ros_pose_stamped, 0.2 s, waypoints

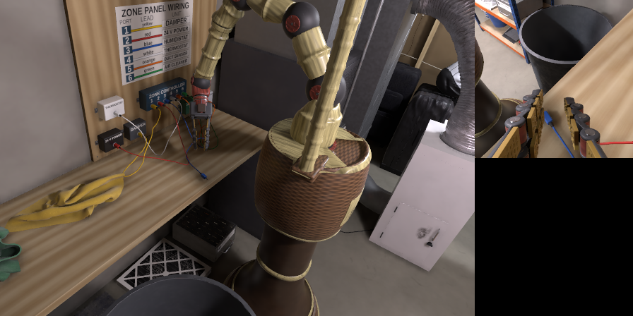R 439 116 1002, -49 55 -68, 75 67 0, 28. Base. Camera -228 1006 1738, 39 -72 -58, -83 -55 12
pose: {position: {x: 0.4390, y: 0.1163, z: 1.0019}, orientation: {x: -0.375, y: -0.837, z: -0.163, w: 0.363}}
gripper: {position: 0.0278}
base: {forward: 0.0000, left: 0.0000, turn_left: 0.000}

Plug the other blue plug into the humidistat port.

pose: {position: {x: 0.4354, y: 0.1178, z: 0.9801}, orientation: {x: -0.308, y: -0.866, z: -0.134, w: 0.369}}
